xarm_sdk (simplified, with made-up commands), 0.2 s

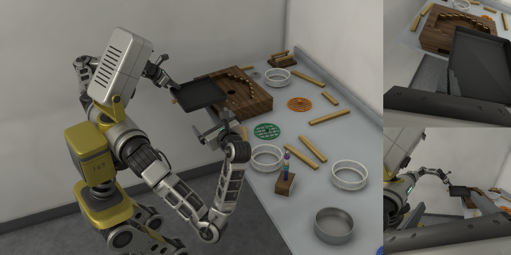R 282 -272 344, 20 97 -12, 95 -16 26, 110. L 457 272 140, 68 -11 -72, -15 -99 1, 3. Base. Camera -313 -1213 1174, 38 69 -61, 84 -54 -8
right.set_servo_cartesian([282.1, -271.5, 343.5, 114.9, -73.4, 144.4])
right.set_gripper_position(850)
left.set_servo_cartesian([456.8, 272.4, 139.8, 179.6, -43.6, -8.2])
left.set_gripper_position(21)
base.move(0.0, 0.0, 0.0)

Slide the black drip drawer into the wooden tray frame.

right.set_servo_cartesian([281.9, -271.6, 343.6, 114.8, -73.4, 144.5])
left.set_servo_cartesian([428.0, 308.0, 118.8, 178.9, -43.8, -7.7])
left.set_gripper_position(0)
base.move(0.1, 0.0, 0.0)
